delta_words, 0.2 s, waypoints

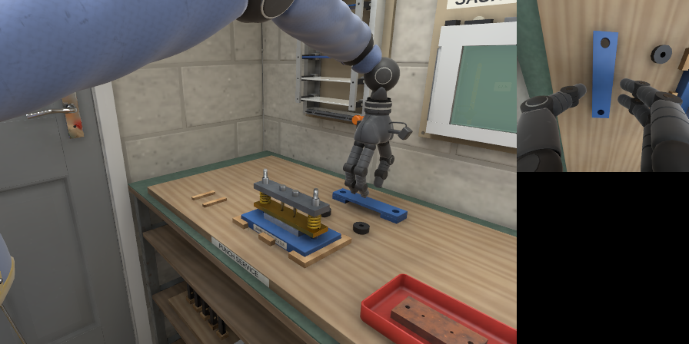R 272 321 801, -2 100 -1, -78 -2 -62, 56, tips 0 -40 176, 15 39 178, -15 39 178. Camera 1170, -1 34 94, 100 2 0

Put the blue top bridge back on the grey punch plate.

R down 21 close 4t500502500i500499500m500499500
